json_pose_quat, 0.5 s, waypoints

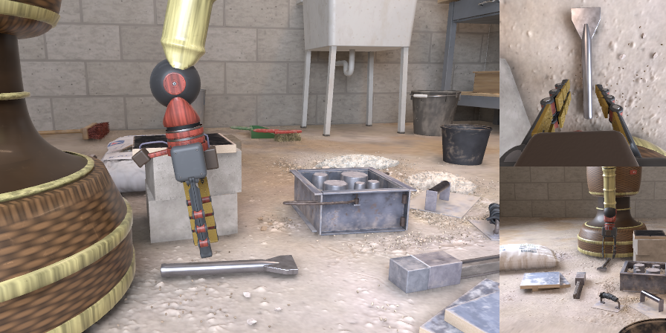R 279 -281 63, 9 -12 -99, -78 -63 0, 50. Camera -255 -720 347, 82 53 -21, 54 -84 0
{"arm": {"position": [0.279, -0.281, 0.063], "rotation": [0.033, 0.901, -0.428, 0.066], "gripper": 0.050}}

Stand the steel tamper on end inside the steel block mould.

{"arm": {"position": [0.273, -0.291, 0.047], "rotation": [0.029, 0.897, -0.437, 0.067]}}
